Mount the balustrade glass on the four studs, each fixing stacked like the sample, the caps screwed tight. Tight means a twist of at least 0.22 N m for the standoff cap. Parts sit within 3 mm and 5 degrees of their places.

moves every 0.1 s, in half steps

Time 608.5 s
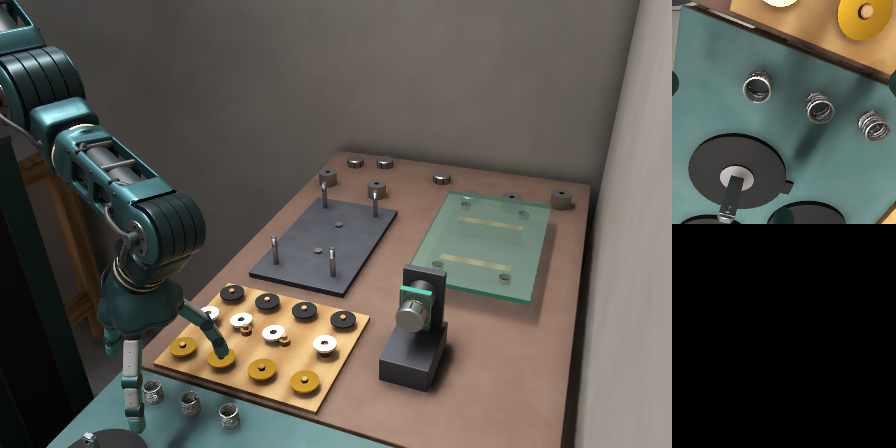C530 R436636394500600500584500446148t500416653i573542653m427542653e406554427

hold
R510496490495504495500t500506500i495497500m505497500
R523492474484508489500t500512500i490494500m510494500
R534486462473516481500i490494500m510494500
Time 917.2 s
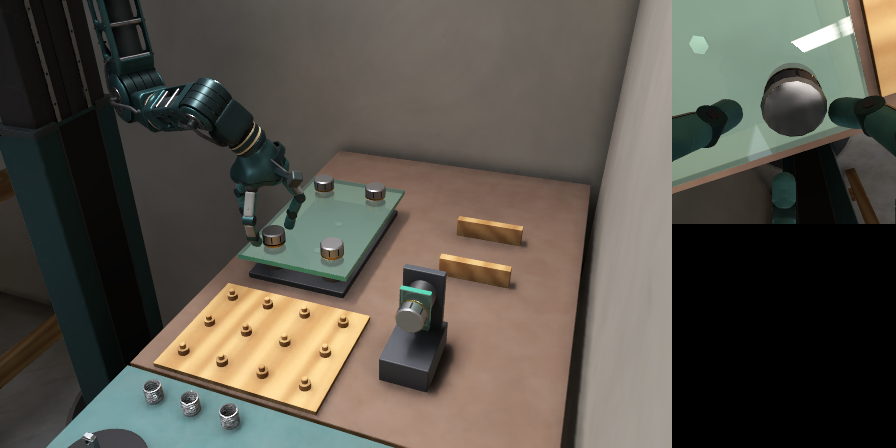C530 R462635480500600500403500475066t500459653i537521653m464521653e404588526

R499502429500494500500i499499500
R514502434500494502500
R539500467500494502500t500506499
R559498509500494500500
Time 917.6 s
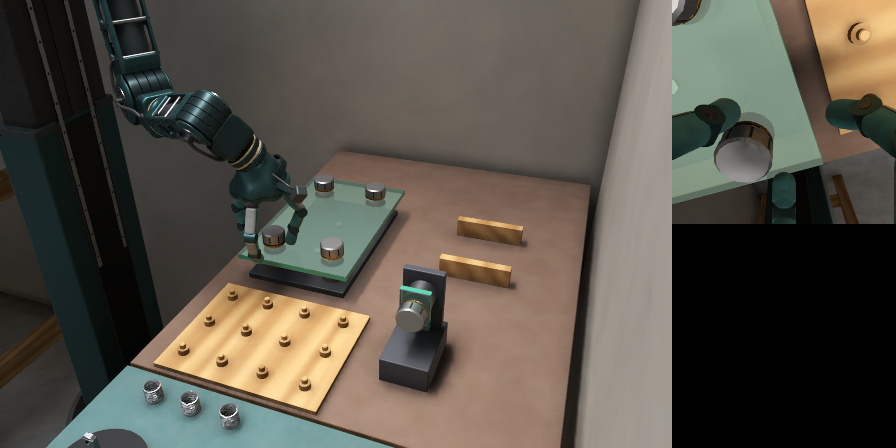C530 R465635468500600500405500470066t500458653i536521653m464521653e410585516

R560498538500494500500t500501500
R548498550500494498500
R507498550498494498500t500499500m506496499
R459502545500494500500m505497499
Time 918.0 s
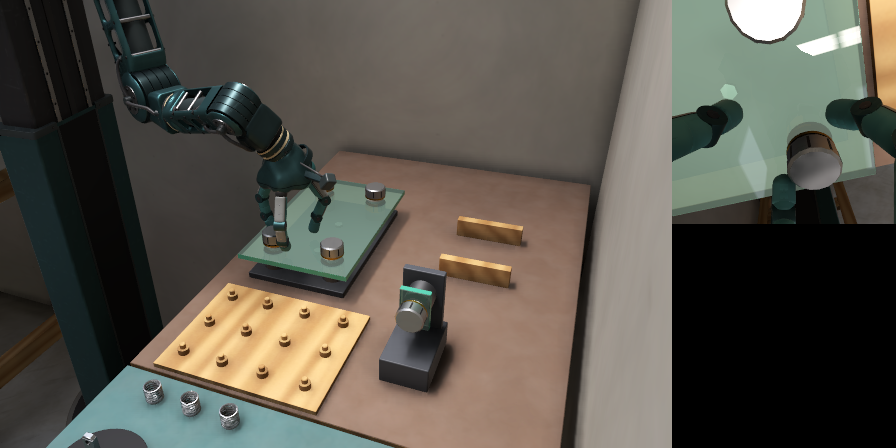C530 R473634477500600500406500465066t500459653i536521653m463521653e412586519

R435502531500494500500m501499500
R432500514502494500500
R455500479502494500500
R487500441500494500500i496498499
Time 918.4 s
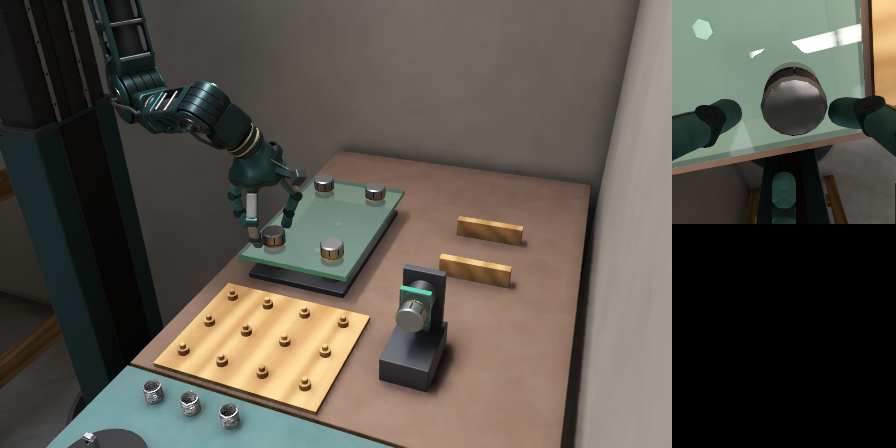C530 R461635479501600500408501460067t500458652i537521653m464521653e405587524

R510500427500494502500i499499500
R524502435500494502500t500502500
R542502473500494500500t500507499
R557498521500494500500
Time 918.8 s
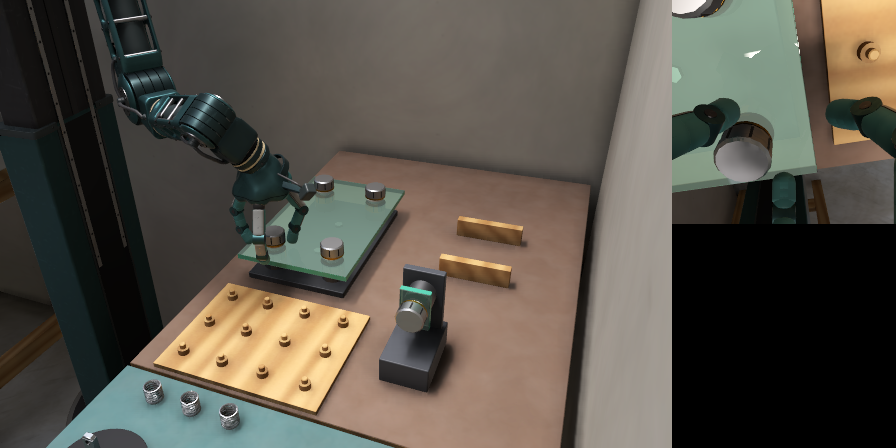C530 R466635468500600501410500456066t500458653i536521653m464521653e412584513

R554498549498494500500t500501500
R540498556498494498500
R499498549498494498500m506496499
R452500538500494500500t500499500
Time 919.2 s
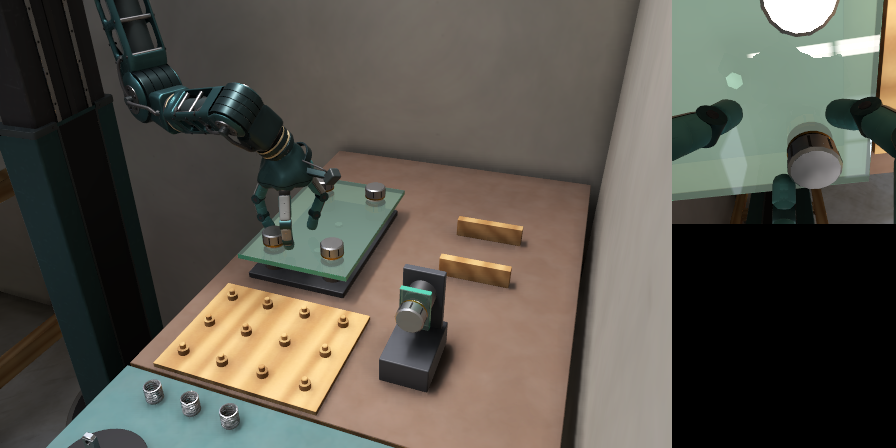C530 R473635479500600499413500451066t500459652i536521653m463521653e412585518

R431502520502494500500
R432500504502494500500m500500499
R458500472502494500500m499500500
R495500440500494500500i496498499
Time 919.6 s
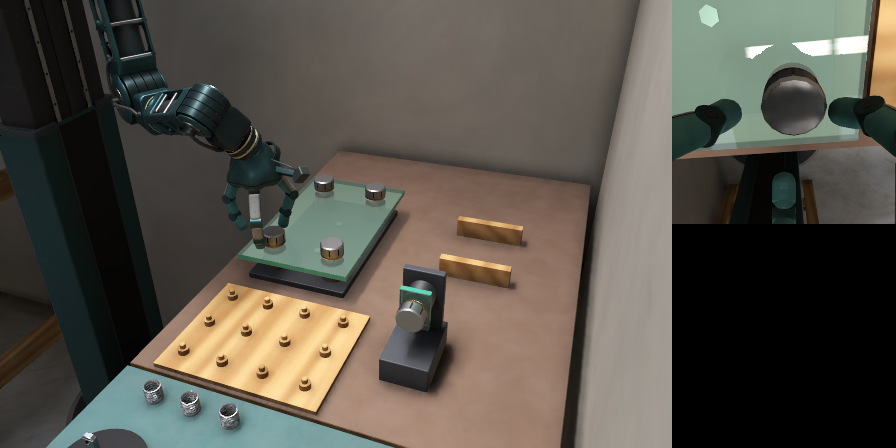C530 R460635478501600500415501447066t500458652i537521653m465520652e407587521

R521500431500494502500
R534500439500494502500t500502500i500500499
R546500480500496500500t500506499i501500500
R554500528500494500500
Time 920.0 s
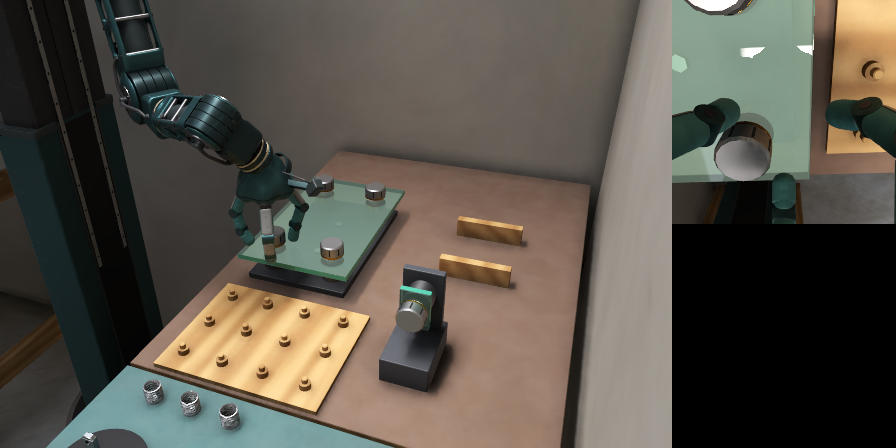C530 R468635468500600501418500443066t500458653i535520652m464521653e414583511

R547498556498494500500t500501500
R531496561498494500500
R491498549500494498500m507496499
R447502531500494500500
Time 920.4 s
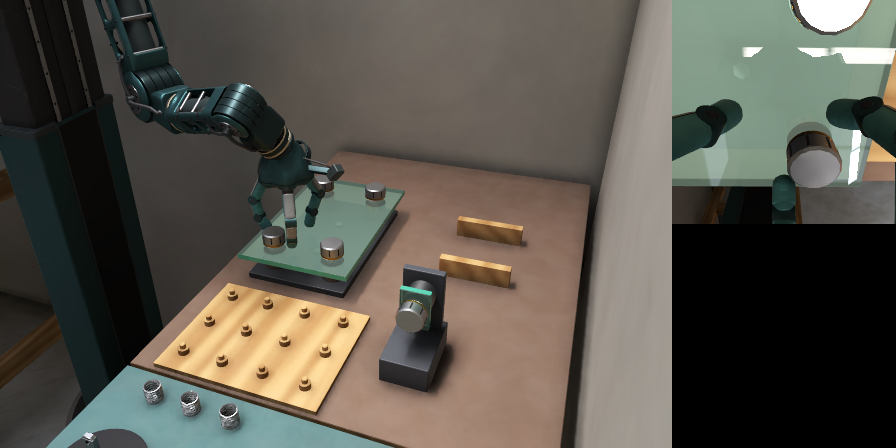C530 R472634479500600500421500439067t500459652i536521652m463521653e414585516

R429502509500494500500m502499500
R432500493502494500500
R464500467502494500500i494497499m499500500
R505500440500494500500
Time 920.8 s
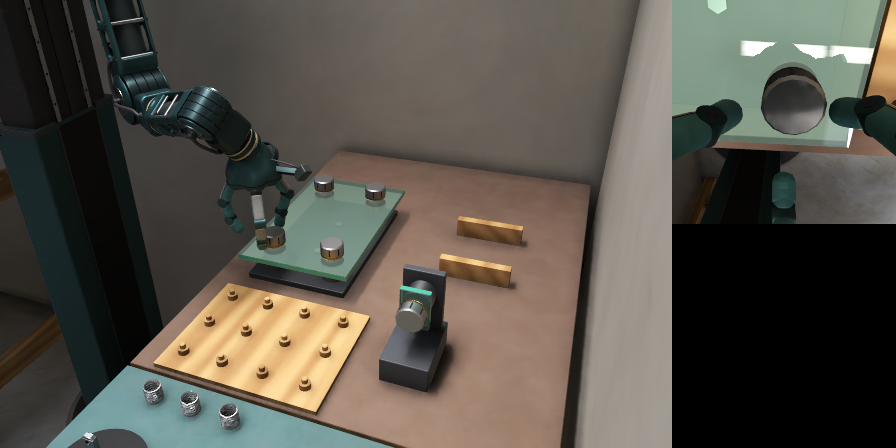C530 R460635477501600500424501435066t500459652i537521652m465520653e408586519

R531500433500494502500
R539500446500494502500
R527500497t500506499
R509500549
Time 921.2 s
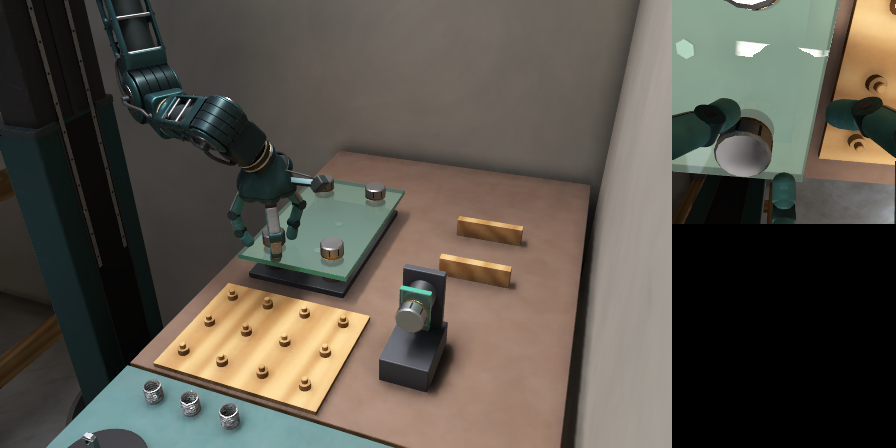C530 R467635469500600500427500432066t500458653i535520652m464521652e415583510

R499498547
R498496522
Rt500499500
hold
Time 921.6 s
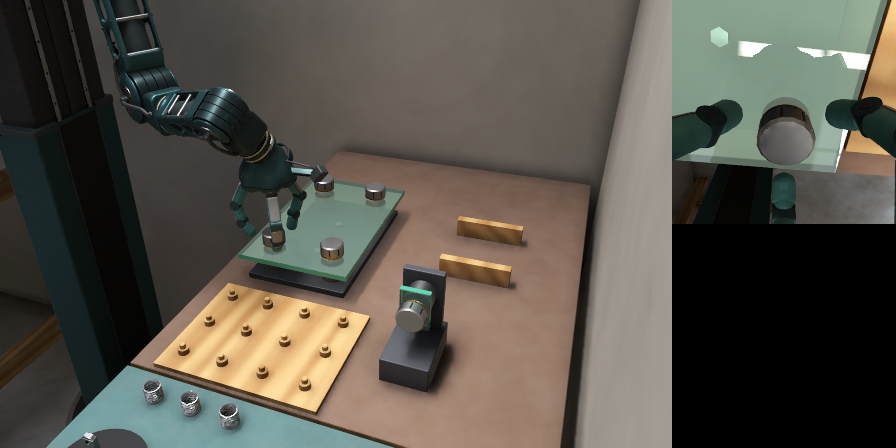C530 R466634475500600500427500432065t500459652i535520652m464521652e413584514

hold
hold
hold
hold
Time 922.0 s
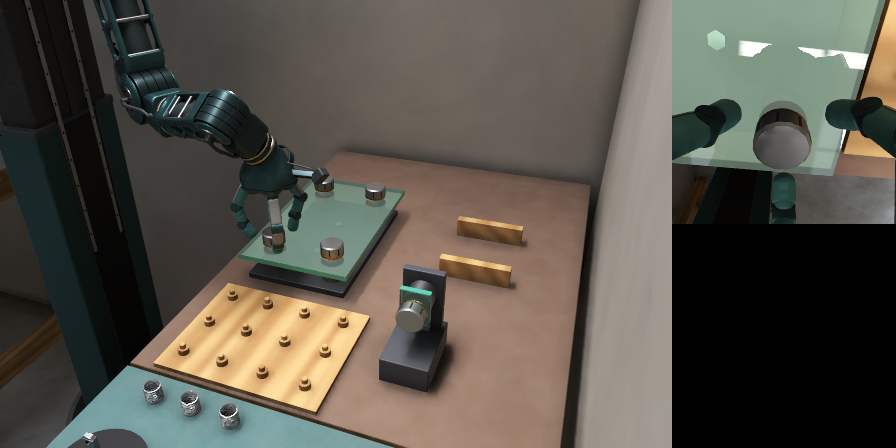C530 R466635475500600500427500432066t500458652i535520652m464521652e413584514

R500500500
hold
hold
hold
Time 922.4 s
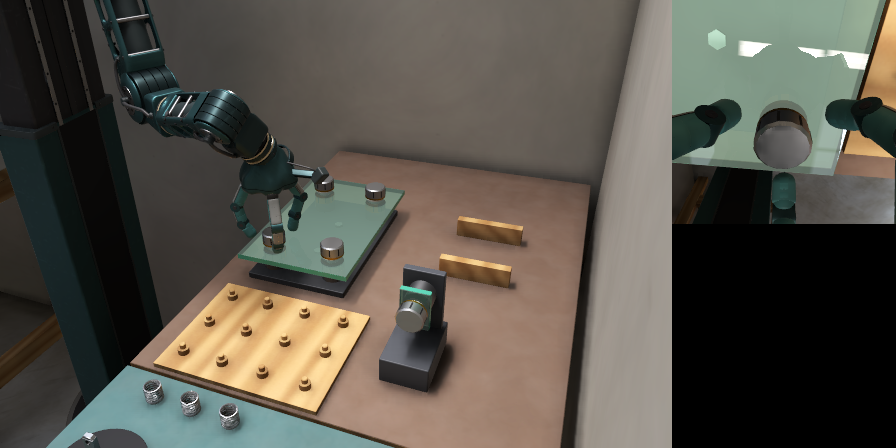C530 R467635475500600500427500432066t500458652i535520652m464521652e413584514

R520500492500498500500
R541498489500494500500
R540498514500494500500
R523500541500494500500
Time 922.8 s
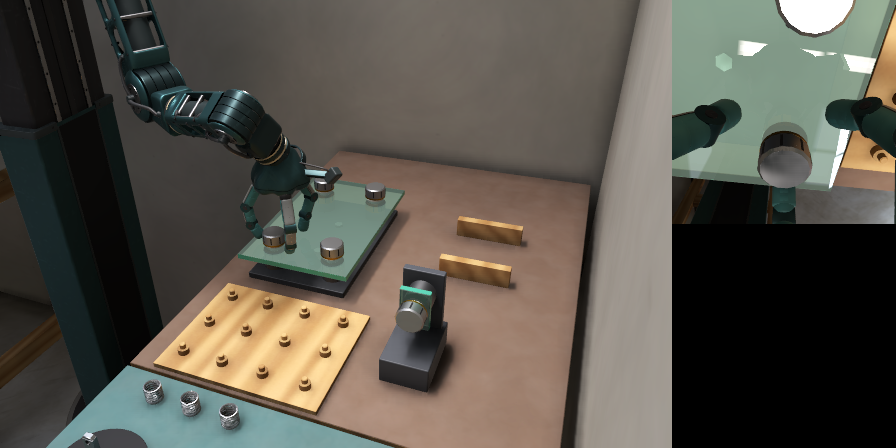C530 R472635475499600500429500430070t500458652i535520652m459524653e417583512

R482500539498494498500m506496499
R441498523500494498500m506497499
R426500504500494500500m502499500
R435500486500492502500i499500500
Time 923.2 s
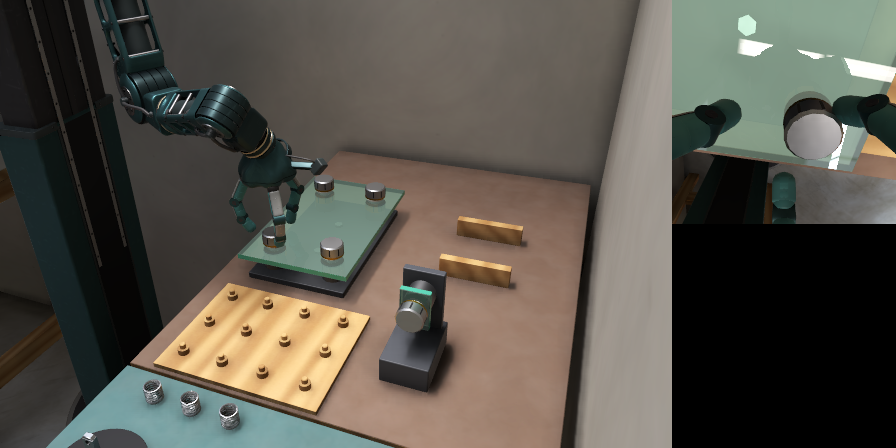C530 R464635480501600499432500426069t500458652i541524653m465520652e410586518

R471500462502494502500i494497499m499501500
R515500440502494500500
R540500436500494500500i499499500
R545502454496490499500t500502500
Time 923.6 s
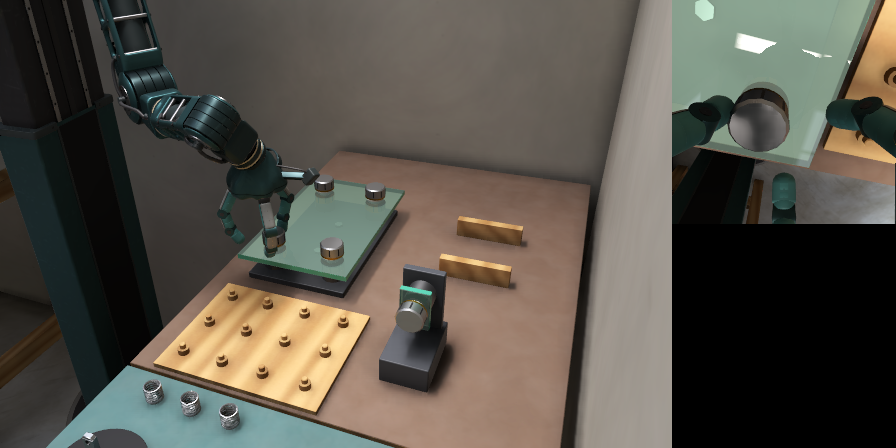C530 R464635470500600501437501423070t500452653i536521652m464521652e414583509

R526502505489470492500t500507499
R500502555484452487500t500505499
R490500551488466490500t500501500
R496498522497488495500
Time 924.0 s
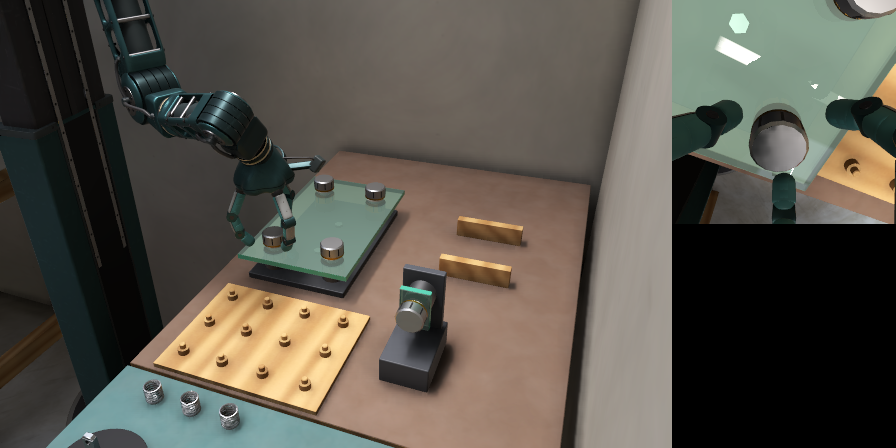C530 R466635475508599493457497410065t500460652i536521652m464521652e413584514

hold
hold
hold
hold
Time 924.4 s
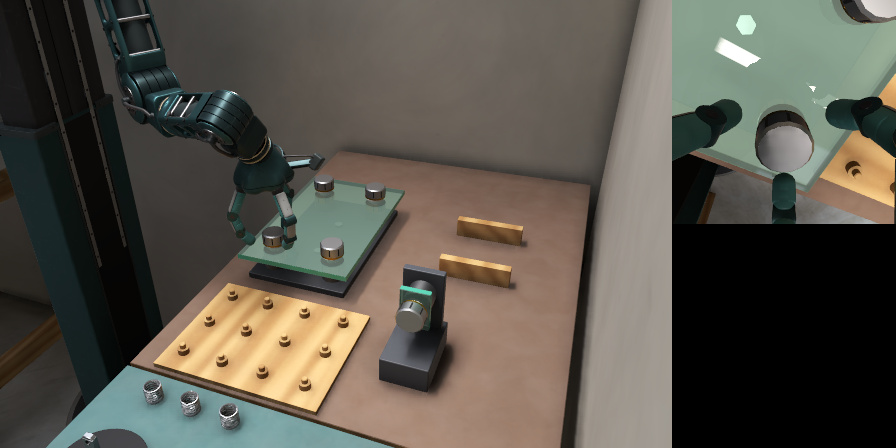C530 R467635475508599494458498409066t500459652i536521652m464521652e413584514

Rt500505500i496498500m504498500
hold
Rt500505500i496498500m504498500
Rt500505500i496498500m504498500
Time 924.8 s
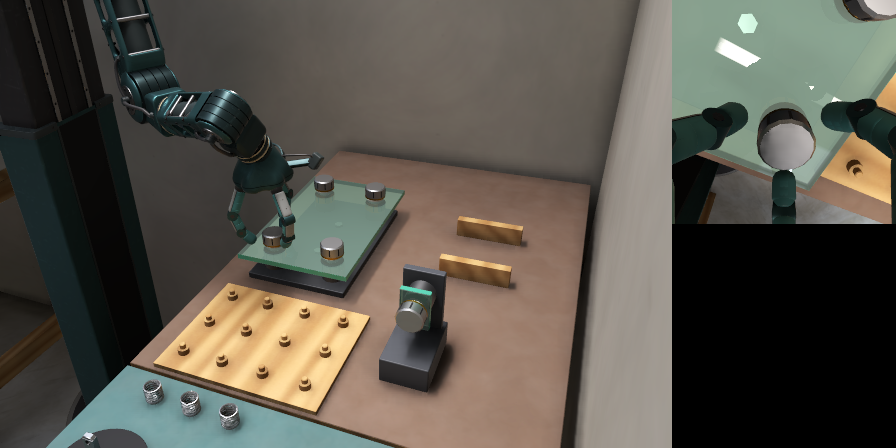C530 R466635475508599494458498409058t500464652i532519652m467519652e413584514

Rt500505500i496498500m504498500
Rt500505500i496498500m504498500
Rt500505500i496498500m504498500
Rt500505500i496498500m504498500
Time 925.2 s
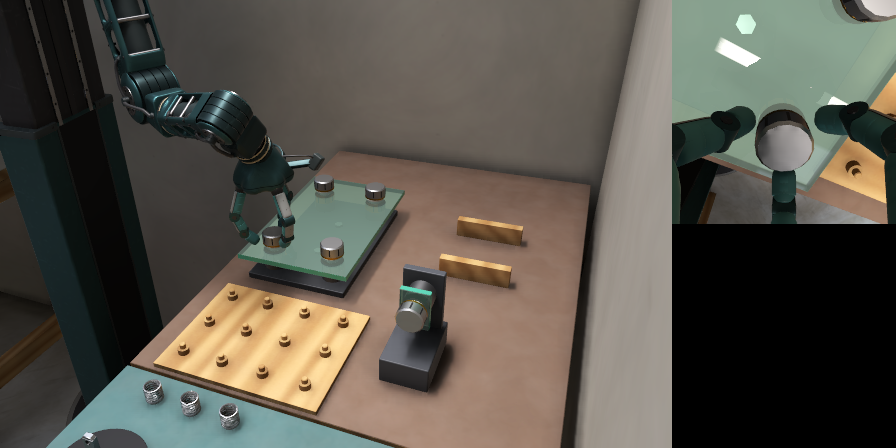C530 R467635475508599494458498409047t500470652i528516652m472516652e413584514

Rt500505500i496498500m504498500
Rt500505500i496498500m504498500
Rt500505500i496498500m504498500
Rt500505500i496498500m504498500
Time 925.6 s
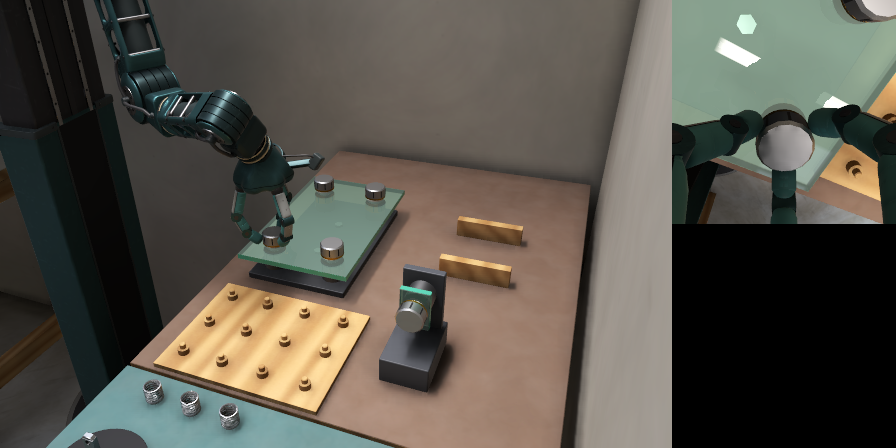C530 R467635475508599494458498409037t500475653i524514652m476514652e413584514

Rt500499500i499499500m499500500
Rt500511495i486492494m514492494
Rt500523488i472484483m528484483
Rt500528485i468481478m532481479
R500500500500518500500
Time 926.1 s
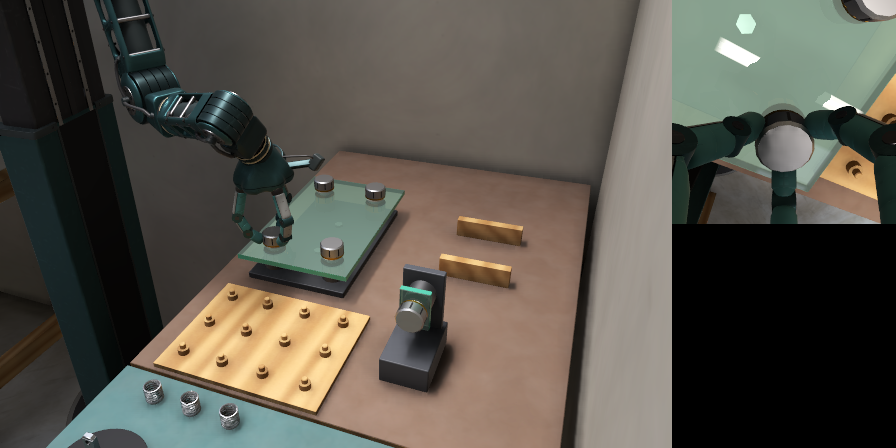C530 R467635475508599494458498409032t500477652i521512651m478513651e413584514

R502498500498552500500i469482479m531482480
R502498500498578500500t500528484i467481477m533481478
R502498500500588500500t500529484m533481477
R502498500500588500500t500529483i466480475m534480476
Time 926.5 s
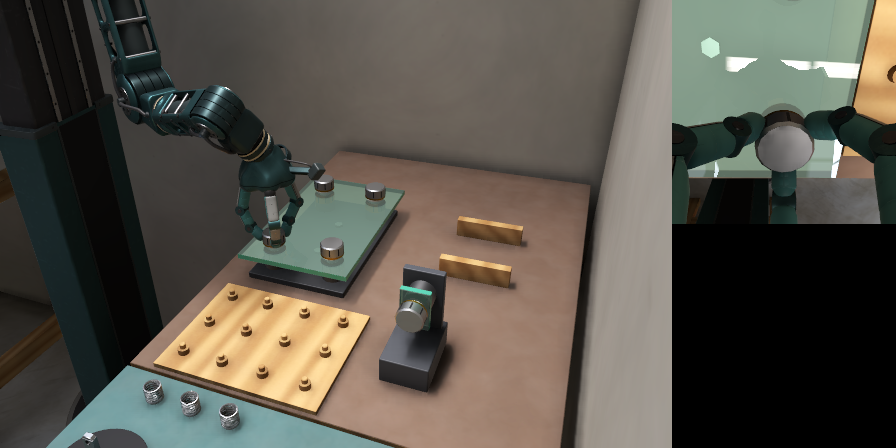C530 R467635475503600491419497442031t500477652i521512651m478512651e409586520

R502498500498586500500t500530483
R502498500498586500500
R502498498498588500500
R500498498498590500500
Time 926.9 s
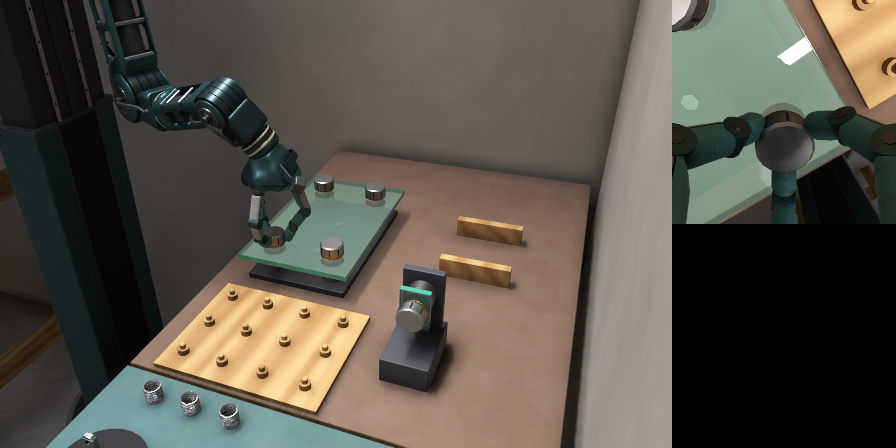C530 R467636475496600491400496503031t500477651i521512651m478513651e405588527

R500498498498588500500
R502496498498568500500
R498496498498534500500t500528484i464479474m534480476
hold
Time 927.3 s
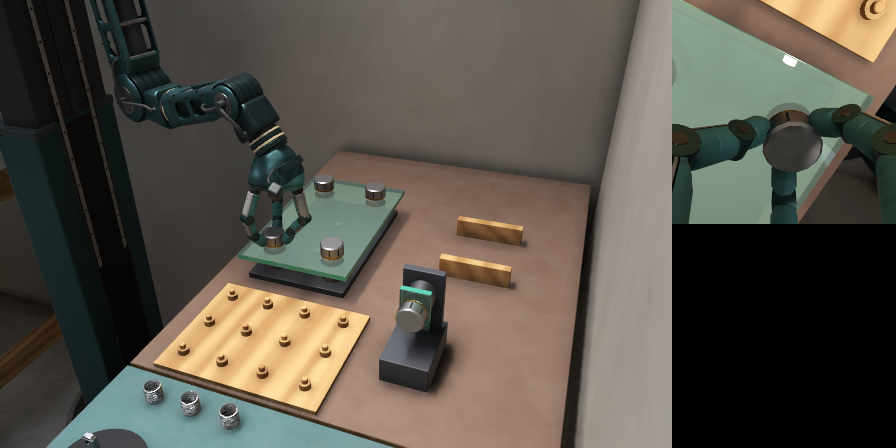C530 R468636475493600493411497546030t500481650i524514652m480512650e405588528

Rt500524486i462478472m532481477
hold
Rt500513494i479487489m518490491
Rt500501500i500500501m501500500
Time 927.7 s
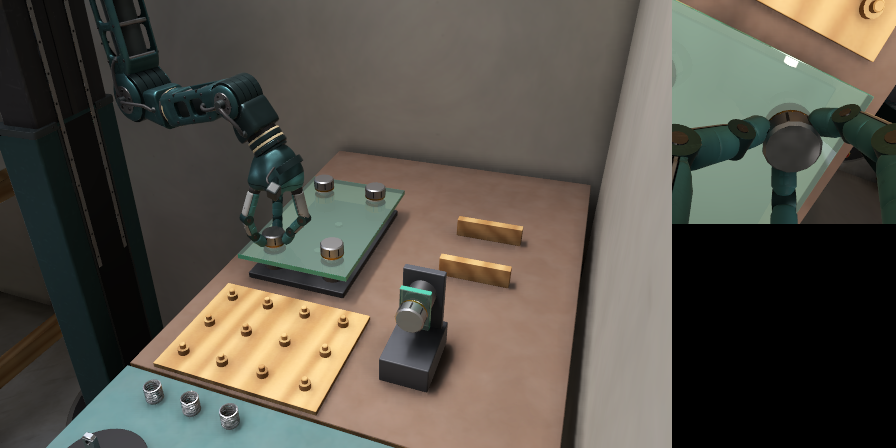C530 R468636475494600493412498547031t500481651i524514653m480512651e405588529

Rt500499500i501500500m499500500
Rt500499500i501500500m499500500
Rt500499499i501501499m500500499
Rt500499499i502501499m500500499
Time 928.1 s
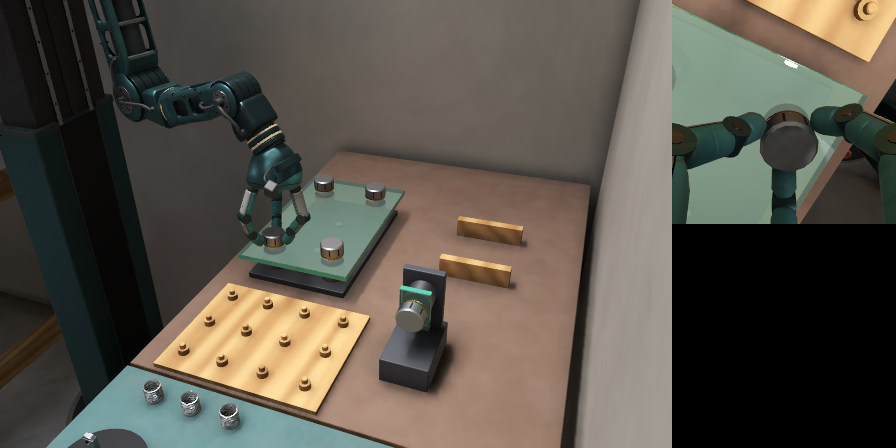C530 R467635475494600492412498548037t500477651i526515653m476514652e405588529

Rt500489500i507504500m493504500
Rt500484501m490506501
Ri505503500m489506501
Rt500494501m496502501
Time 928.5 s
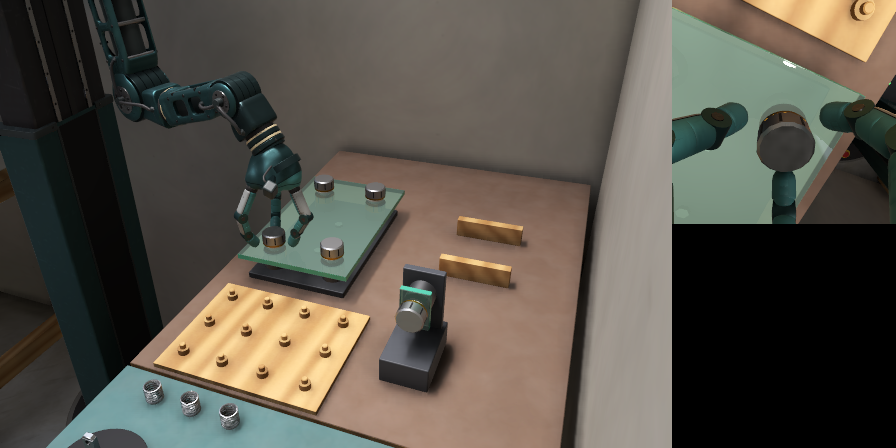C530 R467635475493599492412498548059t500462652i532519653m467519652e405588529

hold
Rt500501500
hold
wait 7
R500480502t500494500i505503500m495503500
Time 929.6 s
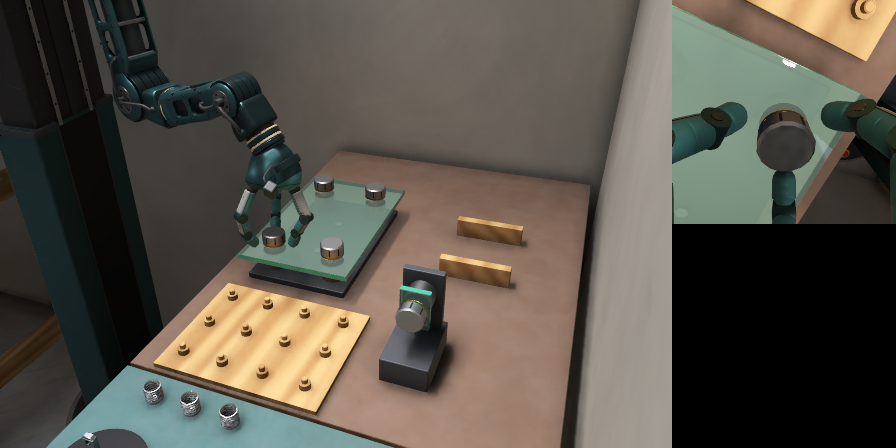C530 R467635475493599493412497548059t500463652i533519653m467519653e405588529

R500462502t500489500i509505500m491505500
R500446500
R500438500
R500438498
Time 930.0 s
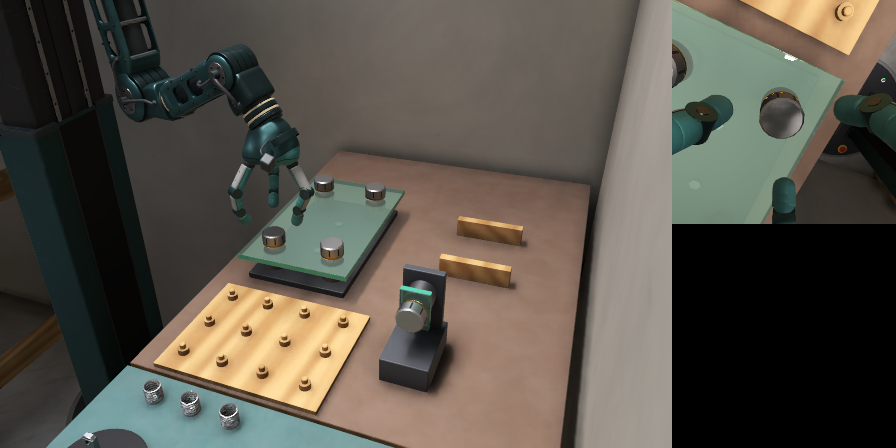C530 R467622475493599492412498548078t500452652i541524653m459524653e407588527

R500442500
R500452500
R500462500
R500480500
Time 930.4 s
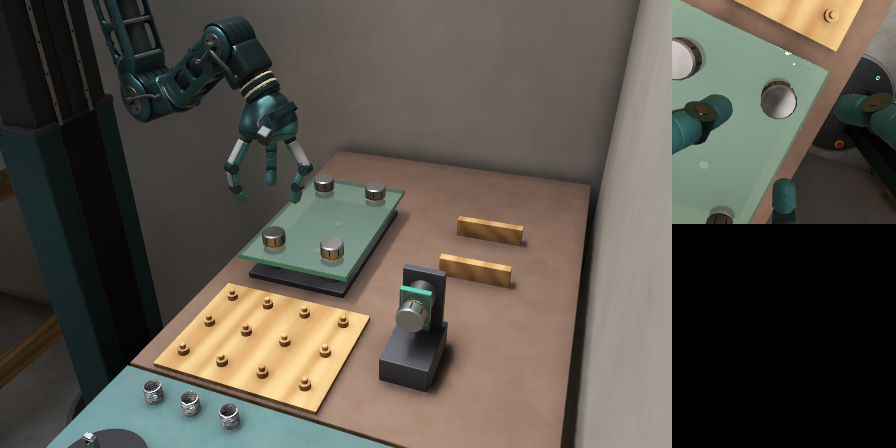C530 R467613475493599492412498548079t500452652i541524653m459524653e410587524

hold
R500500500
hold
hold
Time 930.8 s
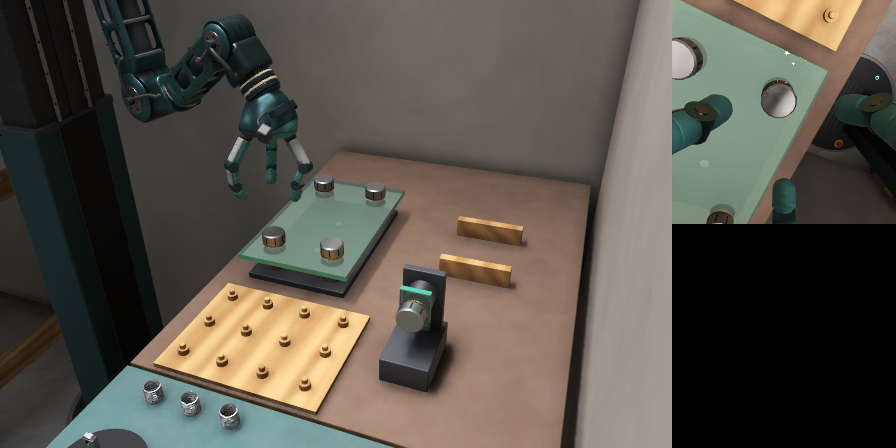C530 R467613475493599493412497548079t500452652i541524653m459524653e410587524

hold
hold
hold
hold
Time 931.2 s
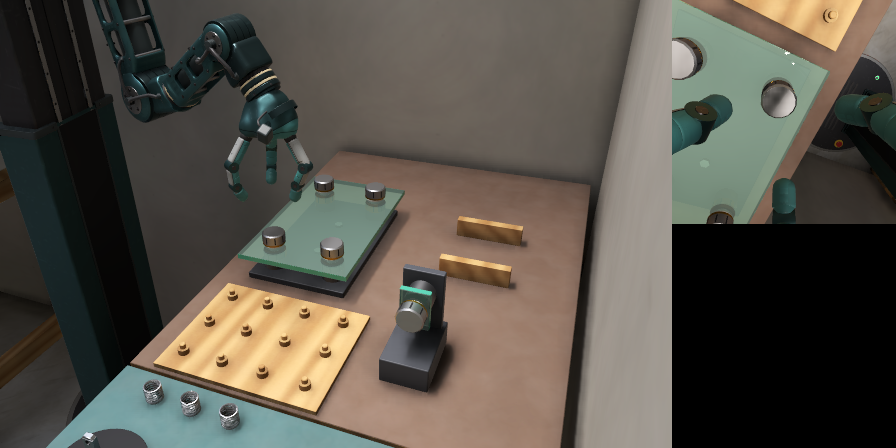C530 R467613475493599493412497548079t500452652i541524653m459524653e410587524

done
